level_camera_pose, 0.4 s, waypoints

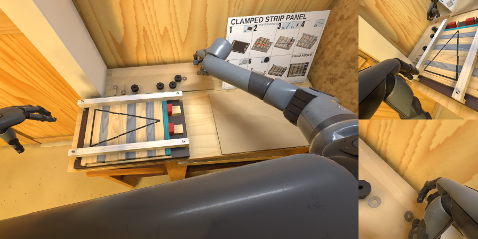R 104 638 606, -1 100 0, -25 -1 97, 20, tips 17 21 108, 26 71 109, 6 44 75, -13 40 67. L -443 487 201, 0 100 1, -44 1 -90, 96, tips 17 13 122, 29 -106 123, 6 -107 125, -18 -107 121. Base. Head -12 63. Camera 679, 0 89 45, 100 0 0
R526660401499600500475499597020t500500500i500500500m500500500r500500500 L389622300500600501456501410096t500500500i500500500m500500500r500500500 B500500500 E500500

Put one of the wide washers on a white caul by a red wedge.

R526668401499600500467500595020m500499500 E499499
